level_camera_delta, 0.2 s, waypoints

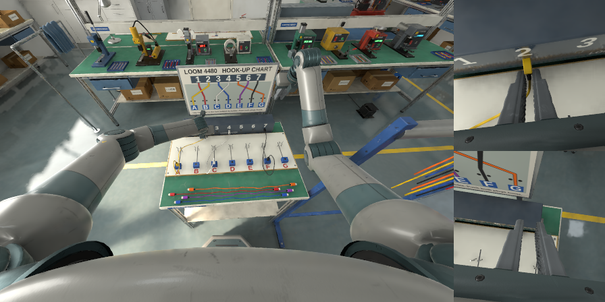R 271 478 684, -3 88 46, 100 0 7, 19. L -142 749 653, -4 87 50, 100 1 7, 11. Base. Head 0 54. Camera 1595, 0 82 58, 100 0 0

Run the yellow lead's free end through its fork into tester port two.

R500500500 L501499498500500500515 B500500500 E500500
